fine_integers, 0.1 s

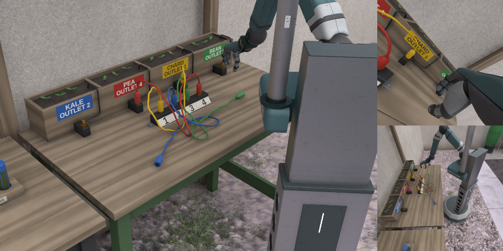R 531 278 982, 22 0 -98, 77 61 17, 37, tips 15 21 125, 21 73 126, 4 73 126. Base. Camera -1223 365 1783, 85 4 -53, 6 -100 1
53098,27791,98244,12976,26370,1376,3680,1492,2106,12464,2122,7310,12556,449,7263,12561,0,0,0

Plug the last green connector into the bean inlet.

51629,24571,94059,10790,26447,-327,3683,1497,2063,12467,2123,7291,12553,446,7256,12565,-11,0,2
